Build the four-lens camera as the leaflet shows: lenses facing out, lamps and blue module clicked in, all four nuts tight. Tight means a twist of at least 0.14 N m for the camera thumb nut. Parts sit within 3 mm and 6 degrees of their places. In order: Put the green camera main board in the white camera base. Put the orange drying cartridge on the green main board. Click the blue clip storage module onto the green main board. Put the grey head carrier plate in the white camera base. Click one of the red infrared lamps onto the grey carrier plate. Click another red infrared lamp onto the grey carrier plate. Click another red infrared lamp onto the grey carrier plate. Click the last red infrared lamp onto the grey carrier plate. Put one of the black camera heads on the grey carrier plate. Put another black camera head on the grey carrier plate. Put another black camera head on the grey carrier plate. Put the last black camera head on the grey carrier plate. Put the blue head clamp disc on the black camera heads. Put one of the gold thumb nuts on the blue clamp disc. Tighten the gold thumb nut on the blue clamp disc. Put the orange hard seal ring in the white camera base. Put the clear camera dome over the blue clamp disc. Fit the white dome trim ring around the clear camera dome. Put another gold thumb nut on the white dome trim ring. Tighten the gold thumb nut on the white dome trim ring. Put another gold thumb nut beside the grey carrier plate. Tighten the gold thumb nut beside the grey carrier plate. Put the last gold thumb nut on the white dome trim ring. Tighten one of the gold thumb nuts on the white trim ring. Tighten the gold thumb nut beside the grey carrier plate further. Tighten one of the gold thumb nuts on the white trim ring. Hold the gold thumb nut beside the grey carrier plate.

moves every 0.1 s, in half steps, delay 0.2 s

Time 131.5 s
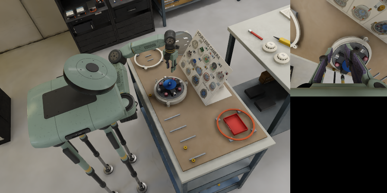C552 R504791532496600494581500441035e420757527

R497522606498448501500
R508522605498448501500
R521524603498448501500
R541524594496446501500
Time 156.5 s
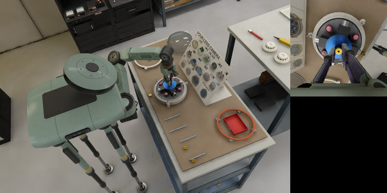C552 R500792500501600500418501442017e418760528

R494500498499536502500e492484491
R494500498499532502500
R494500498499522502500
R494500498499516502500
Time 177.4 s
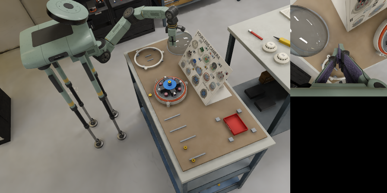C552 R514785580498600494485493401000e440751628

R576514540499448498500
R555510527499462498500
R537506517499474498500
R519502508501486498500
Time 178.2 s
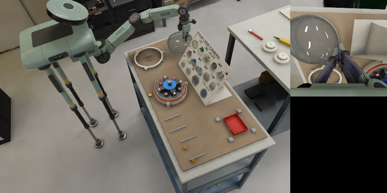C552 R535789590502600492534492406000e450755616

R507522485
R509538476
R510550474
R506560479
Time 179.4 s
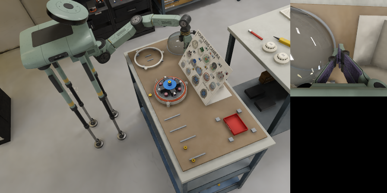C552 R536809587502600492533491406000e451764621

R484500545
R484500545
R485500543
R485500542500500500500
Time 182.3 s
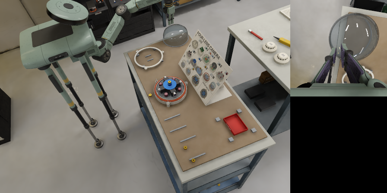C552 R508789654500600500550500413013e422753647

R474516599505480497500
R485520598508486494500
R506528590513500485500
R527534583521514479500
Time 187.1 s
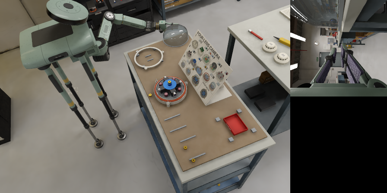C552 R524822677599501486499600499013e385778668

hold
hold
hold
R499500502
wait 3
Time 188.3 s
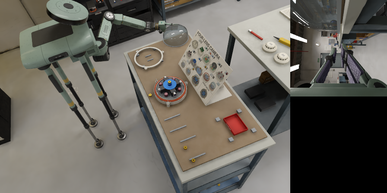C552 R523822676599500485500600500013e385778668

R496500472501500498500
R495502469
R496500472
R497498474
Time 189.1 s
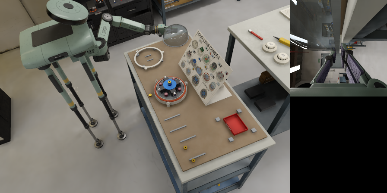C552 R522822666599500485500600500013e380782669

hold
hold
R500502500502500501487
hold
hold
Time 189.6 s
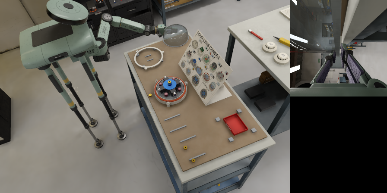C552 R521822665599499485501600500013e380782669

hold
hold
hold
hold
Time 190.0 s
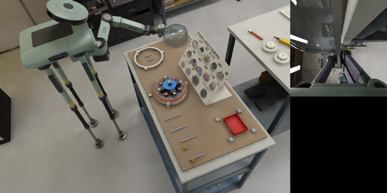C552 R521822665599500486500600501004e380782669

hold
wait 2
R501498498496500501500
R501496498491500502500
R498492499487500502500
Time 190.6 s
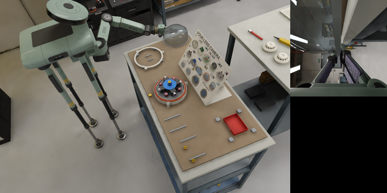C552 R521822665599500486500600500003e380782669

R498488499483500501500
R498484499476500503500
R499482498470502503500
R497480497467502505500
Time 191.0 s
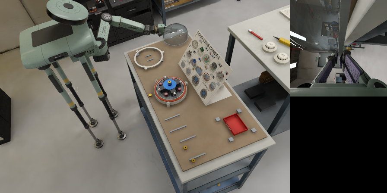C552 R521820665599500486499600491003e379781669

R495478494465500504500
R493476494465500506500
R492474491463500505500e493474496
R489472488465502506500
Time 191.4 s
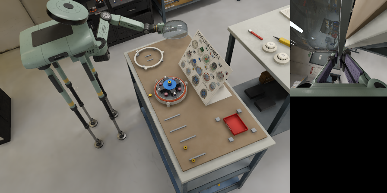C552 R520816664599500485495593464003e378777668

R485472481467502505500
R481472471474504503500
R479472460479506502500
R472470448487510502500
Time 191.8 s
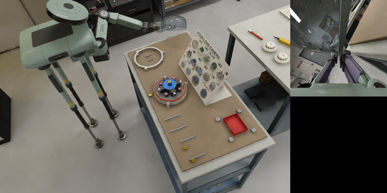C552 R518811661599500484491583445003e376772668

R466468433491512502500
R464468426496512501500
R463470422496512499500e461500497
R465472416498514499500e463504497
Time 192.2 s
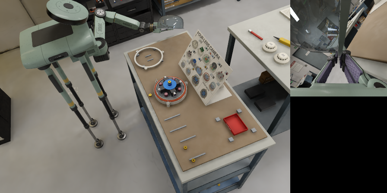C552 R510804647597500477485577438003e369766666

R466472412498514499500e470498495
R470476405500514500500e485488493
R475478403500514500500e495492496
R481484404500512500500e499512504
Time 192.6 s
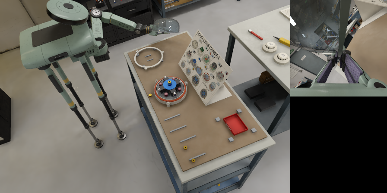C552 R504799631595500469480577439003e363766665

R485486406498512499500e510504503
R487488404499512498500e526480497
R488488400500512500500e534480498
R489490398500510500500e537492503
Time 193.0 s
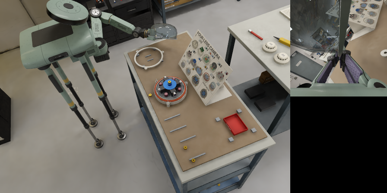C552 R500795611592500461475577441003e363765665

R488490396500512500500e543496503
R490490401500512500500e549490498
R495490407500510500500e554496500
R502494404500510500500e569506500
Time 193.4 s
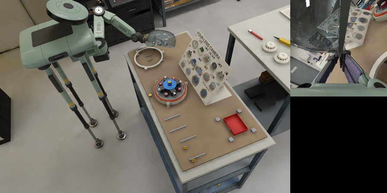C552 R498793590589500454471577443003e371761664

R509496402499512502500e580508497
R516500405499512502500e589502489
R524500413499512502500e591504483
R531504411501512502500e596508479
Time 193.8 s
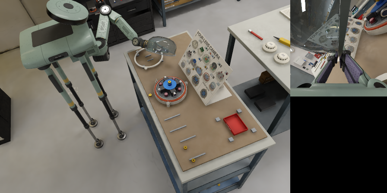C552 R499792567585501447465577446003e391760663

R534506408501512502500e602500468
R535508406501512502500e601506462
R537508407501510502500e598514459
R534510414501508502500e589514456
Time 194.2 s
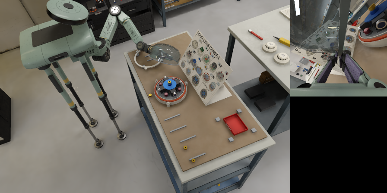C552 R505793550580503440460577450003e406760658

R531512424501506502500
R527516433500506500500
R524516440
R518514455
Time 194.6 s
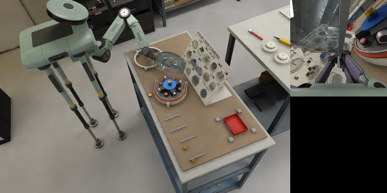C552 R513796530576505436456577454003e429763646

R511510470499500502500
R505506483
R505502491
hold
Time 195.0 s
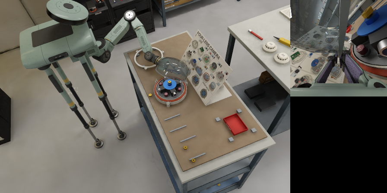C552 R515799523576505435455577454003e436764641

R500500500
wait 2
R500500500502500499500
R500500500506500495500
R500502500509500492500
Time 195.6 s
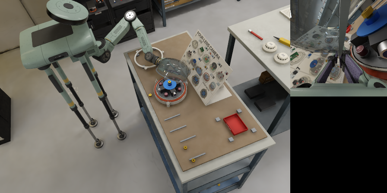C552 R516799522576505435455577454003e437764640

R500504500512502489500
R501506498517502486500e502502499
R501506498520500483500e504508499
R500506500520500481500
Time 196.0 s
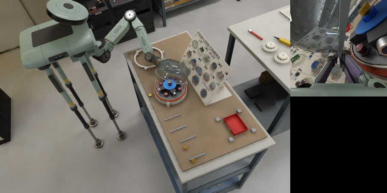C552 R516800522576505435460582460003e437762639

R500508500523502480500e502502499
R500508500523502480500e504508501
R500508500522502482500e503502497
R500508500523502480500e503500497
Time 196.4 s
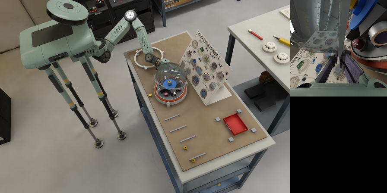C552 R516801522576505435472593475003e438763639

R500508500523502480500e502504499
R500508500520500483500e503500497
R500508500517500484500e504492493
R500504500514502488500e502488492
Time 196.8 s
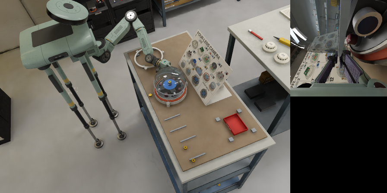C552 R516803522576505435486599492003e438763638

R500502500511502491500
R500504500508500494500
hold
hold
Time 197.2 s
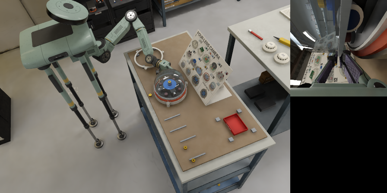C552 R516805522576505435496600504003e439761637

hold
hold
R501502498
R501504496
R501506496
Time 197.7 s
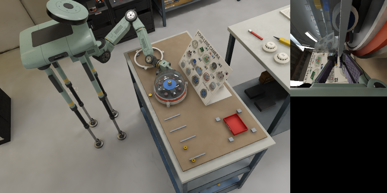C552 R516805522576505435498600506003e439760636

R501508498
R500510500
R500510500
R500500500
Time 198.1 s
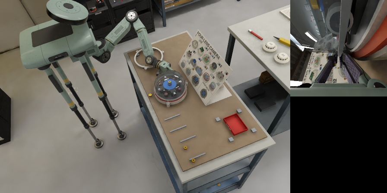C552 R516807521576505435498600506003e440761635

hold
hold
hold
hold
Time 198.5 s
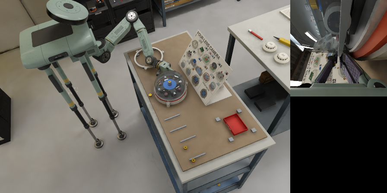C552 R516807521576505435498600506003e440761635

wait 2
R500498500501500498500
R500498500504500495500
R500496500506500495500
R500496500506500495500
hold
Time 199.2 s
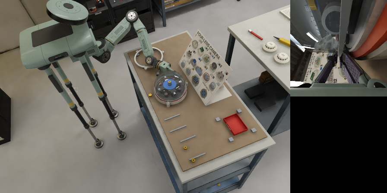C552 R516807521576505435500600508003e440760635

R499500502502500499500
R501500504
R501500504
hold
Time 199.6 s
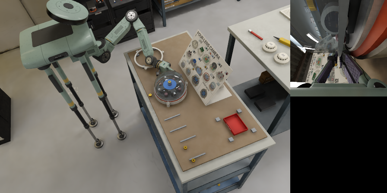C552 R516806522576505435502599510003e440759635

hold
R499498502501500498510
R501496502502502499507
R502494501
R502494501500500500500
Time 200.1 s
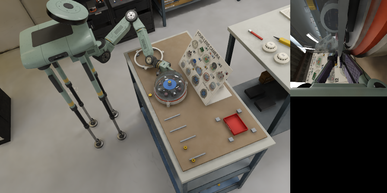C552 R516806522576505435502599511008e439759635

R501496502
R503498505
R506500508
R508500509
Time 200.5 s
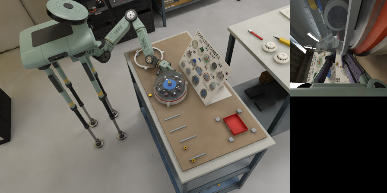C552 R516805522576505435502599511013e439759635

R508502509
R506502508
R505506506
R505506506
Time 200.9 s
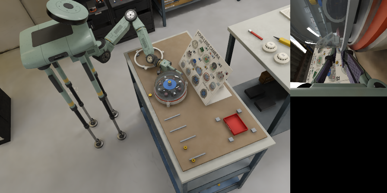C552 R518806524576505435503599511013e438760637

R505506506
R505504506
R507502506
R506500508
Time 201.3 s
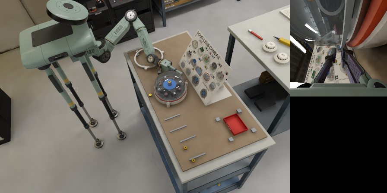C552 R519807525576505435502599511013e438761637

R507498511
R509494511
R511490512
R509486511
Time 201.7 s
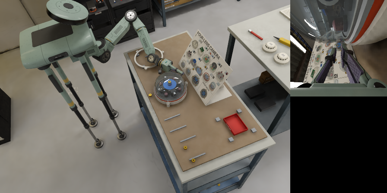C552 R520807527576505435502599511013e438762638

R506490508
hold
R500498500
hold
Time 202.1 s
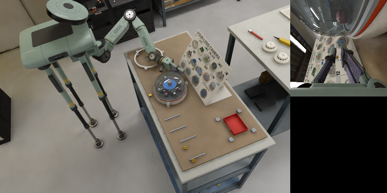C552 R522805529576505435502599511013e436761639

hold
hold
R496492505496498507500e491498508
R490482512490496514500e483498516
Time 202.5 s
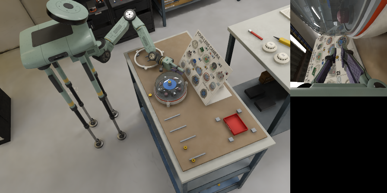C552 R522804529576505435502599511013e436761639

R481468521481492521500e470494522
R473462527472488529500e459482525
R470460537466484538500e450486533
R468462543460480542504e449500537
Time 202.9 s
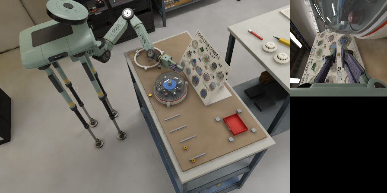C552 R518799533578509439487599497013e430758644

R467466547453478544500e447500536
R470472545451478544505e450508535
R472476544454478542500e451508531
R474480544456478541500e455518530
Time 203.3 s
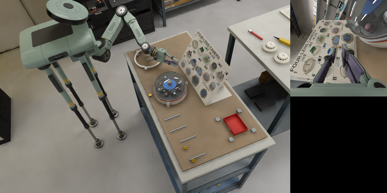C552 R512792541583515446463587468018e421758650

R476480545454476542500e456514527
R481482549452472542500e456500520
R493488552451468539500
R503492553454466536500
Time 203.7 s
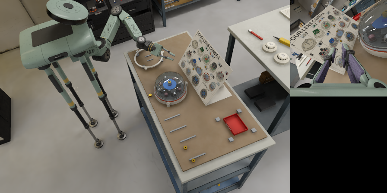C552 R507787551585525454449556435018e411760656

R511496553456464535500
R514496552459464533500
R513498554457462533500
R514498557457460533500
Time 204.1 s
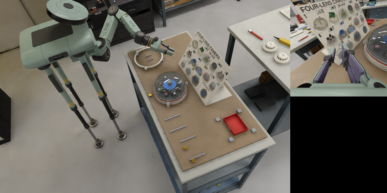C552 R508786562587534466458517411018e405760659

R515500555457460533500
R514500550459464532500
R514500552457462533500
R514504557455460532500
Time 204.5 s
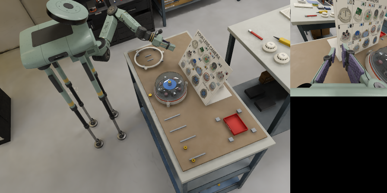C552 R511786575585548478489475404018e404761660

R513512560454454528500
R513518560457452525500e499508504
R514524558460452521500e501508502
R511528560461452518500e501512502
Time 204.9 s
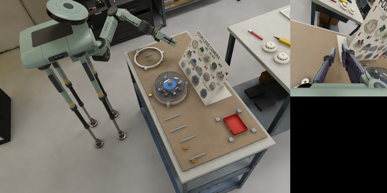C552 R513787586580559485522449417018e404763661

R513532562459450517500e501516504
R512530564459448517500
R512532564459446519500
R511532562461448519500
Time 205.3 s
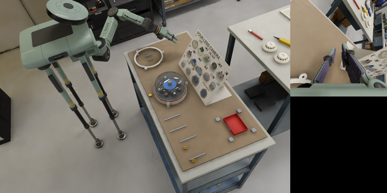C552 R516794600574567495558433454018e403767662

R510528551466456515500
R507520540476468511500
R505512526483478507500e502500499
R502508515490486505500
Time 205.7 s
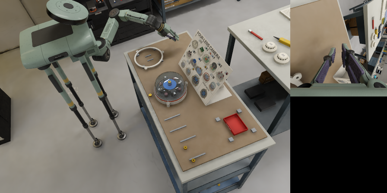C552 R518800612566575500575434493018e405771662

hold
hold
hold
B498500500
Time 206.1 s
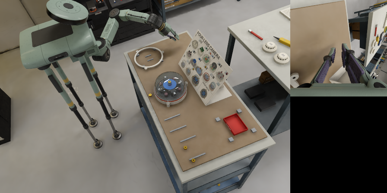C552 R518801613564577500577436501018e405770662

B491501500
R500498500 B480502499
B469503499
B460504499
B451505499
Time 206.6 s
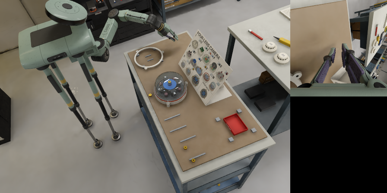C552 R515801612564577500577436501018e401770661

B445505499
B438506498
B433507498
B432507498
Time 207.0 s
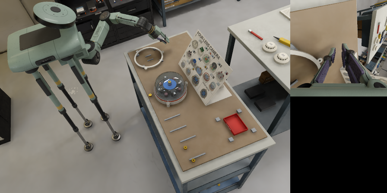C552 R496801607564577500577436500018e383770656

B431506499
B432506498
B435506498
B438507498
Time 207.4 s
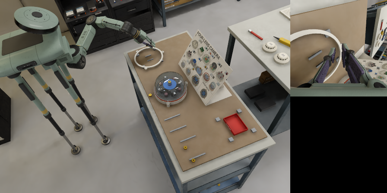C552 R465801597564576500576436500018e348770646

B445506499
B451505499
B460504499
B469503499
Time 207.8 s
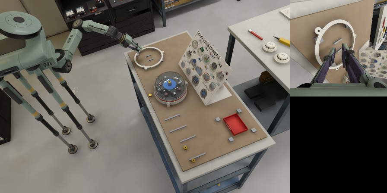C552 R443801591564576500576436499018e330770641

B478502499
B489501500
hold
hold
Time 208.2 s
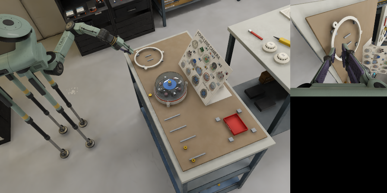C552 R428800587565576499576435499018e316770637

hold
hold
hold
hold
